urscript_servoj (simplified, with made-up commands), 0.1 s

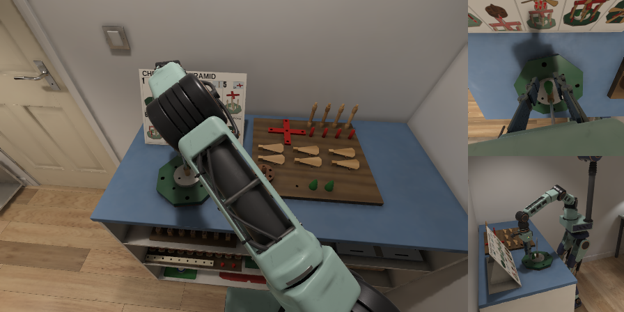R joints -49 60 -30 58 28 74 7, 540 367 94, -9 -2 -100, 26 -97 0, 37. Torso joints 406. Base. Head 5 48. Camera -1 142 680, 67 6 -74, 9 -100 0
servoj([-0.8476, 1.0478, -0.5201, 1.0094, 0.4965, 1.2841, 0.1138])
rq_move(187)
set_torso([0.406])
set_base([0.000, 0.000, 0.0000])
set_head([0.0891, 0.8386])

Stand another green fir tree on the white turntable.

servoj([-0.8071, 1.0268, -0.5168, 1.0008, 0.4751, 1.3098, 0.0499])
rq_move(182)
set_head([0.0892, 0.8371])
